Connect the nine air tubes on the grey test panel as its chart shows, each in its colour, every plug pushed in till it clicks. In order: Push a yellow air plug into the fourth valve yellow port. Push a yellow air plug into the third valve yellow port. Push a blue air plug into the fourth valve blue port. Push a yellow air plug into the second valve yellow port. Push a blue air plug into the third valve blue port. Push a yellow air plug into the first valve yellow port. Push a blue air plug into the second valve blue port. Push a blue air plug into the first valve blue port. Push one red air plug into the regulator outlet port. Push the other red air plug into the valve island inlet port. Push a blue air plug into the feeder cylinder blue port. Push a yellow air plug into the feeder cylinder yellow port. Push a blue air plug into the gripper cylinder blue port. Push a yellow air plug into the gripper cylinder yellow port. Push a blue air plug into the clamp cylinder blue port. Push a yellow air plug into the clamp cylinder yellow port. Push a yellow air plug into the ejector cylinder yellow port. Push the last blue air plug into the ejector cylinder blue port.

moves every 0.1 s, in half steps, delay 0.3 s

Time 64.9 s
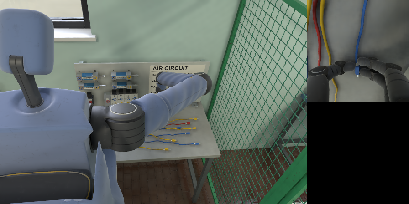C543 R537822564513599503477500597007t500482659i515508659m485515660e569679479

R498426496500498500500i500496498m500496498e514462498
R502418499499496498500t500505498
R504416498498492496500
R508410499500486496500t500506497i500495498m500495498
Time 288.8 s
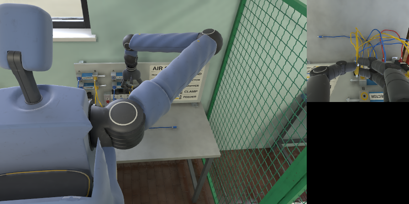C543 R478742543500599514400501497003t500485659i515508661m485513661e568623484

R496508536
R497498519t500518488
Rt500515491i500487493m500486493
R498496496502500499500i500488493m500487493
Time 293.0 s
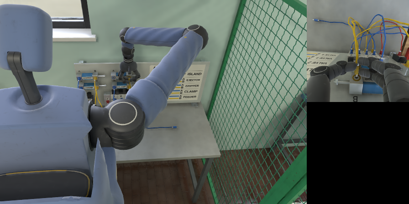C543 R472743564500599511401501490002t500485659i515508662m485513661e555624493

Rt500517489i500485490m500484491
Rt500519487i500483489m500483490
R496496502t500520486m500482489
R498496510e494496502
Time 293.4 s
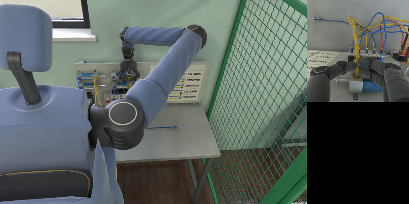C543 R472743566500599511401501489003t500485659i515508662m485513661e554624493

R496496517
R495494519
R496494521
R497496519
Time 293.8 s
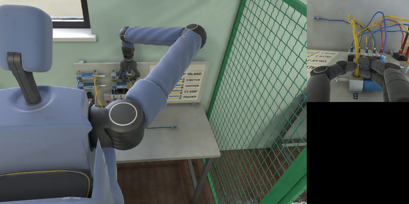C543 R472743567499599511401501489002t500485659i515508662m485513661e553624494

hold
hold
R498494505t500518488i500485490m500484491
R497494499t500508494i500496494m500494494
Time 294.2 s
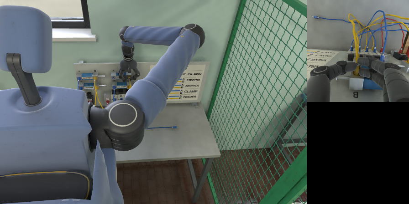C543 R472743568500599511401501489002t500485659i515508662m485513661e551624495

R498494496t500496498i500509498m500505498
Rt500492500i500513499m500509499
Rt500491501i500512499m500509500
Ri500508500m500508501
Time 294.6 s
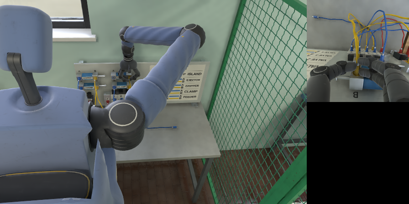C543 R472744568500599512401501489004t500485659i515509661m485513660e552624494

Rt500498500i500503500m500505501
Rm500501500
Rm500499500
Rm500498500
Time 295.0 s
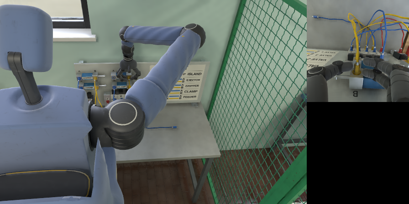C543 R472743569499599512401501489024t500476659i515522660m485523660e552624494

R499488492
R498474484
R504460472500502500500
R511454465500506500500
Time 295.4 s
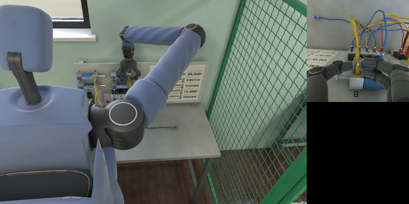C543 R472743568500599512401501490023t500476659i515522660m485523660e552624494

R530464462500512500500
R556488463500524500500e551496466
R570510466498532501500
R574528469498534501500
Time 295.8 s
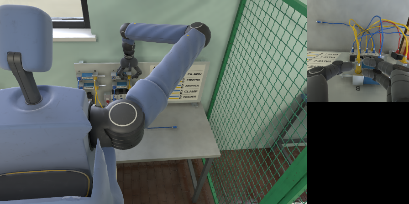C543 R474735562500599512400501493023t500477659i515522660m485522660e557620491

R570544471500534500500
R566554472499536498500
R562560472499536498500
R560558473502534499500e533536475
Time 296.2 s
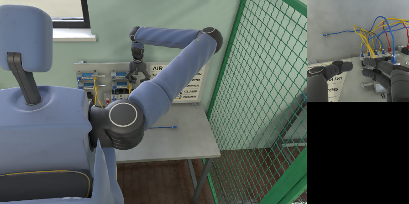C543 R491739556502599512401500517023t500477659i515522660m485522660e569622483

R564558471502534499500e532530474
R564558471502536499500
R563560469500536500500
R562560472500534500500
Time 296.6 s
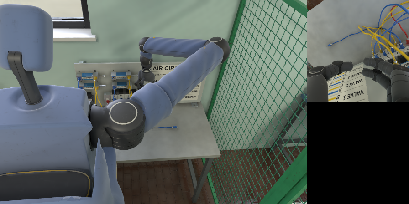C543 R506753550505599511410500543023t500477659i515522660m485522660e578630477

R561562475501534497500
R561560475501536497500e521534478
R558562473502536499500e522532476
R558564473502534499500e520534476
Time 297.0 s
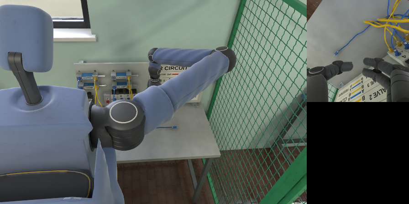C543 R521768545508599509425500566023t500477659i515522660m485522660e585637471

R556566474502534499500e516536480
R555568475502536499500e511538485
R553570476500536500500e508536488
R552570478502534499500
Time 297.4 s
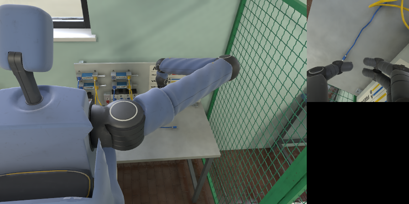C543 R534783540511599507446500584023t500477659i515522660m485522660e590644466

R550568479502534499500
R545562479502532499500
R536550483502526499500
R525534487502518499500
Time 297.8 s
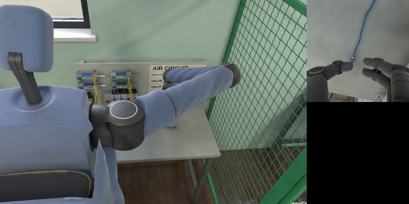C543 R547799535513599503471500596023t500477659i515522660m485522660e592652463

R514518492502510499500
hold
hold
hold
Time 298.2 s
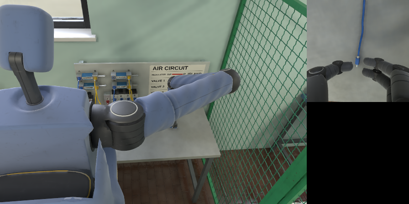C543 R554810533513599501489500599023t500477659i515522660m485522660e593659460

hold
R499498498
R499500498
R499508498
R499520498499498498500e486512514
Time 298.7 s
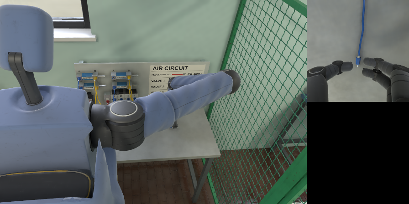C543 R555810532513599502490500599023t500477659i515522660m485522660e593659460

R500530500e481516521
R501532502
R500530500
R500526496
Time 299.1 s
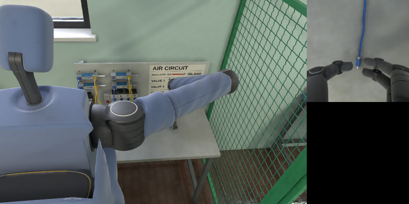C543 R555814532514599501489500599023t500477659i515522660m485522660e592660461

R498520496
R497516497
R497508497500498500500
hold
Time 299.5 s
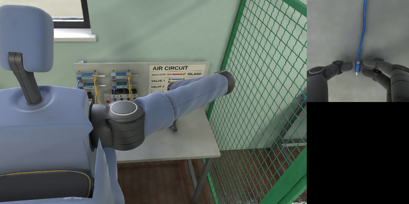C543 R556822533514599501489500599023t500477659i515522660m485522660e589664463

R498504496i500501503
hold
Rt500503500i500499503m500496500
R498502496t500504500i500497502m500495500
R498500496t500504500m500495500
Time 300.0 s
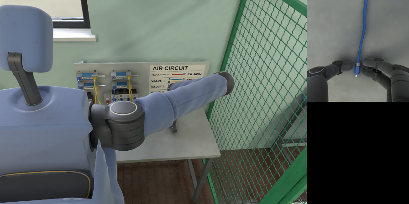C543 R555823533514599502488500599022t500477658i515521658m485522660e589665464

Rt500504500i500497502m500495500
Rt500503500i500497502m500495500
Rt500503500m500495500
Rt500498500i500497502m500499500
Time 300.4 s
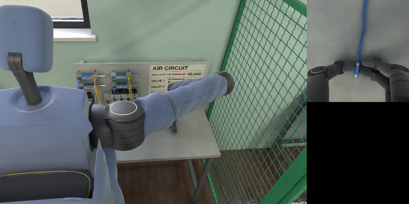C543 R555823533514599502488500599014t500481658i515518658m485517660e589665464

Rt500498500i500497502
Ri500497501m500501499
Ri500497501
Ri500497502
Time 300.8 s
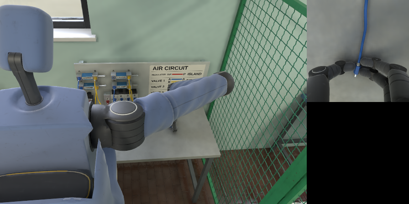C543 R555823533514599502488500599010t500482659i515515659m485514661e589665464

Ri500497502
Ri500497501
Ri500496501
hold
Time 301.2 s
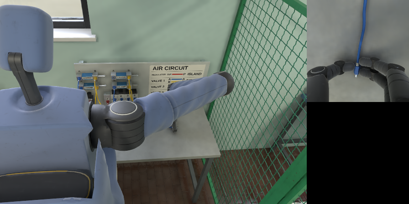C543 R555823533514599502488500599010t500481659i515512659m485515660e589665464

Rt500501500i500502501
Rt500505498i500499500m500498499
R498498494
R498482496i500499500
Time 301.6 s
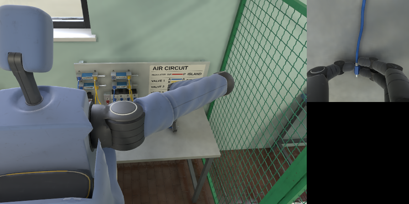C543 R555823533514599502488500599009t500480659i515509659m485515660e589665464

R498462496m500498499
R497440499t500503499i500498499m500497499e510472494
R499428498i500497499e512462493
R497420499t500504499m500497499
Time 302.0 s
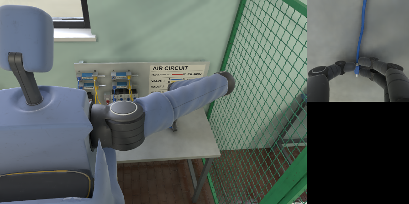C543 R556820533514599501488500599007t500483658i515510660m485514659e590665463

R495420498t500504498i500496498m500496498
R492424492498498501500t500505498i500495498
R482428482498494501500m500495498
R464442465499486498500t500506497i500494497
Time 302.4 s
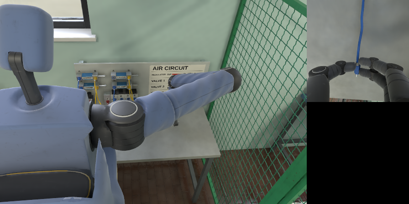C543 R555805533514599502488500599006t500484658i515511660m485514660e594657460

R446460449499478498500m500494498e509482490
R432482435498474501500t500507497i500493497e504494494
R427500429498472501500m500493497e498504501
R424508428498470501500t500508496i500493496
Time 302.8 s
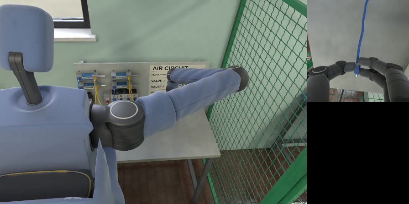C543 R550791527514599503480500598005t500484658i515510660m485514660e598651455

R421504431498470501500t500509495i500492495m500492496
R417498435498470501500
R411490444498468501500t500510495i500491495e479502528
R408478456498470501500m500491495
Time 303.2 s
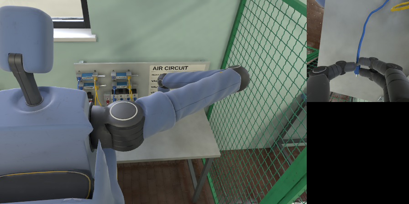C543 R534791512513599506458500591005t500484658i515510660m485513660e599650454

R407468469498472501500
R405458481498472501500t500511494i500490495m500490495
R409450495500474500500e453480554
R411446505500478500500t500512493i500489494m500489494
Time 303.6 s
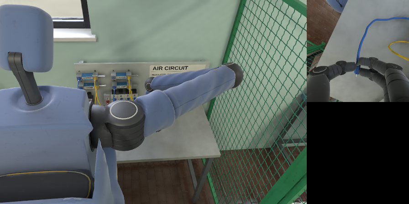C543 R514788501511599508438500579004t500485658i515510660m485513660e594651460

R415442509498480501500t500513493
R415440514498480501500i500489493m500488494
R417440513498478501500t500514492i500488493
R416440516500478500500e439466551
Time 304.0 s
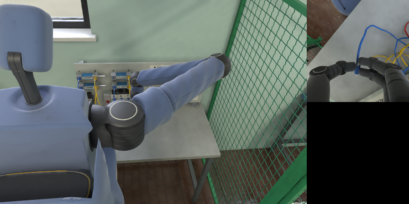C543 R494778500509599510424500565004t500485658i515509661m485513660e583647473

R416440518500478500500e436460549
R417440524500476500500
R421440533500474500500e446460536
R430444546500470500500e440434532
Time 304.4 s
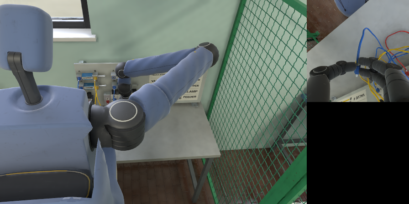C543 R475765504507599512414500552004t500485659i515509661m485513660e569641485

R440448560498468501500e453436522
R453452569498466501500t500515491i500487492m500487493e468462511
R464458576501466502500t500516490i500486492m500485492e481476506
R472464579501464502500t500518489i500484491m500484491e483484505
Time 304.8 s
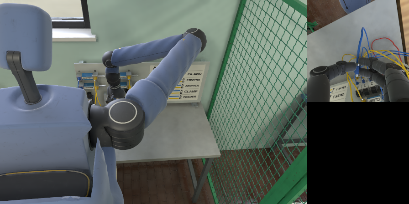C543 R459752513505599513405501531004t500485659i515509661m485513661e554629494

R476466584501464502500t500518488e487488505
R478472583501466502500t500519488i500484490m500483491e483490507
R481478579502470499500t500519487
R484500572502480499500
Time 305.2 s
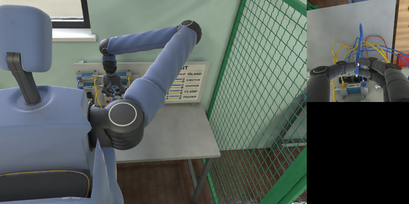C543 R451744531501599513400501505003t500485659i515509661m485513661e547621496

R488520559503492501500
R493518546
R499506533
R497500514
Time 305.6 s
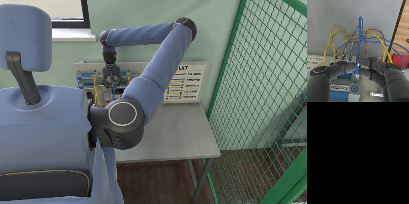C543 R447742548499599512401501485003t500485659i515509661m485513661e542619499

Rt500517490i500486492m500485492
R497496497t500514491i500488493m500487493
hold
Ri500487492
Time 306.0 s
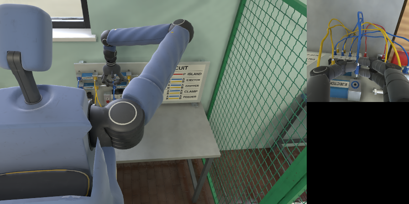C543 R447744555499599513401501485003t500485659i515509661m485513661e539622500

hold
R498498505e494500502
R498494520497498499500e483500507
R495492530496498500500e478500509
R494494528497500499500
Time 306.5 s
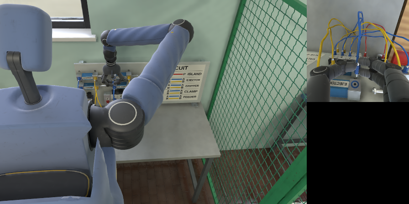C543 R446744555499599513401501486003t500485659i515509661m485513661e539622500

R497494523
R497496519500500500500
R496496512
Rt500516491m500486493
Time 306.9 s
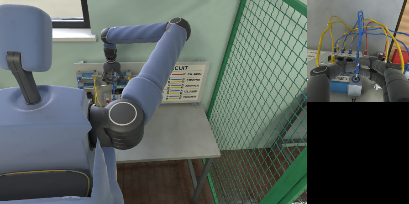C543 R446744561499599511401501485003t500485659i515509661m485513661e535621502

Rt500517489i500485491m500485492
Rt500519488i500484490m500483491
Rt500520487i500483489m500483490
R497496503
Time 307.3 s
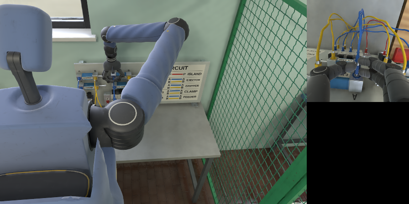C543 R446743564499599510401501485003t500485659i515509661m485513661e534621502

R496496510
R494496518
R494496522
R496496521
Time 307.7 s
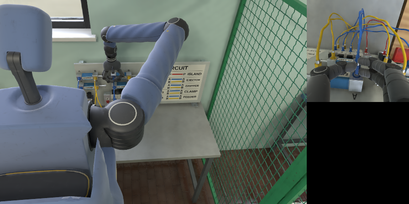C543 R446743564499599511401501485003t500485659i515509661m485513661e533621502

hold
hold
R498496505t500518488i500485491m500485491
R497496499t500508494i500496495m500494495
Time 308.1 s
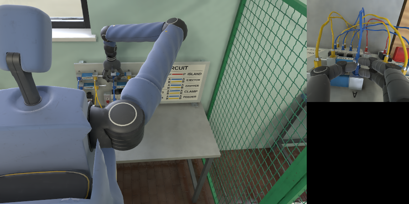C543 R446743566499599510401501485003t500485659i515509661m485513661e532622503

R498496496t500496499i500508498m500505498
Rt500491501i500512499m500509499
Rt500490501i500512499m500510500
Rt500493500i500507500m500509501
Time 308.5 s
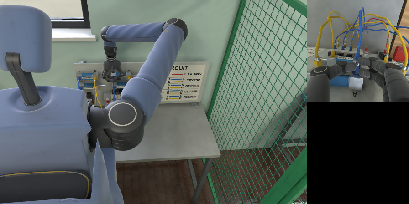C543 R446744566499599511401501485003t500485659i515509661m485513661e532622503

Rt500498499m500506501
Rt500501499m500501500
Rm500498500
hold
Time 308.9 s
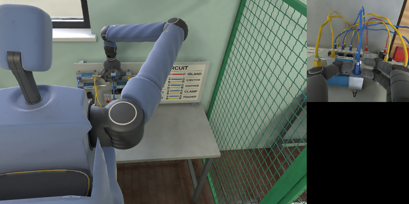C543 R445743566499599511401501485024t500476659i515522660m485522660e533622503

R499490492
R499476483
R503462475
R506454467e519474488
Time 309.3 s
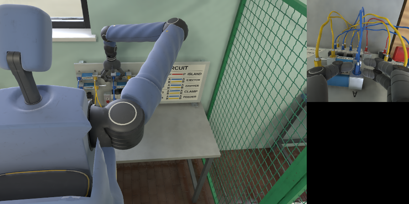C543 R446743566499599511401501485023t500477658i515522660m485523660e533622503

R520456459e531472481
R539464449
R557472444500502500500
R569476441
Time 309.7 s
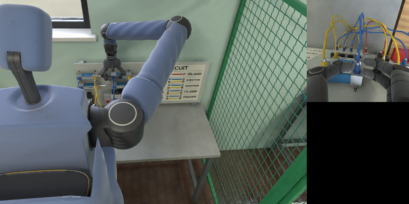C543 R447737561499599511401501485023t500477658i515522660m485522660e537617500

R573480437500502500500
R574480434e580492447
R571480436t500491500i500509500m500509500
R571478436500502500500t500485505i500517508m500517508
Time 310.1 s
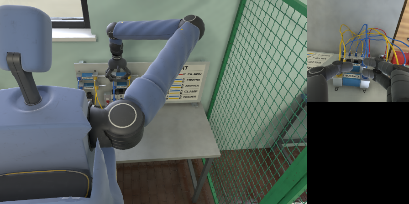C543 R459730550499599512401501486023t500477658i515522660m485522660e552614492

R571478438t500482513i500522518m500522518
R573478437t500483517i500515516
R573480437497502499500e573504431
R573480437i500502503m500502503e571506427
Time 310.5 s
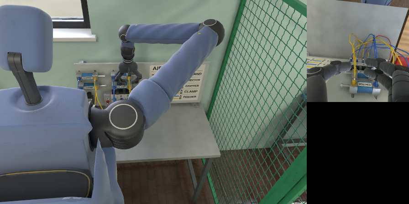C543 R476726536498599513401500487038t500469660i515530662m485530662e570612480

R569480441500502500500m500501501e565500423
R562482446e555488425
R550484453499502498500e544494438
R534486466e534504456
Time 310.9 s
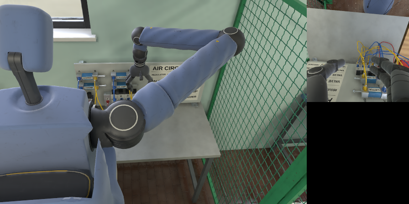C543 R493722522498599513401500488071t500452677i515546678m485546678e587613464

R518492482
hold
hold
hold
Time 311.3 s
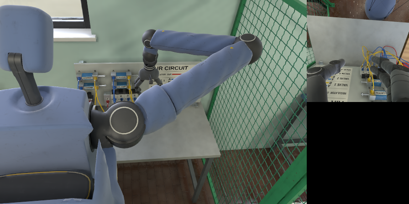C543 R505719513498599514401500489072t500452677i515547678m485547678e598612450

R498496496
hold
hold
R498496496
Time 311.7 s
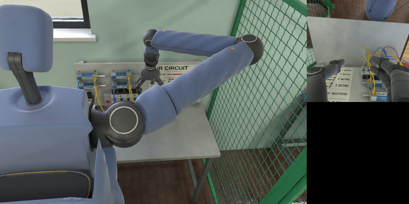C543 R506719512499599513401500489072t500452677i515547678m485547678e598612449

hold
R497496497
hold
hold
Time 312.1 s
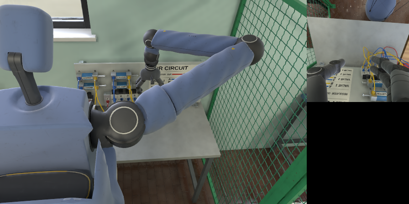C543 R507719512499599513401500489072t500452677i515547678m485547678e598612449

hold
hold
hold
hold
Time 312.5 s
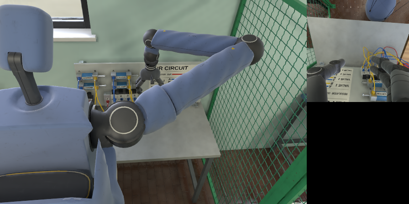C543 R507719512499599513401500489072t500452677i515547678m485547678e598612449

hold
hold
hold
hold
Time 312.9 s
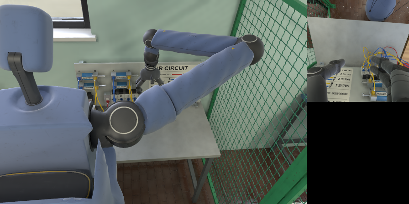C543 R507719512499599513401500489072t500452677i515547678m485547678e598612449

done
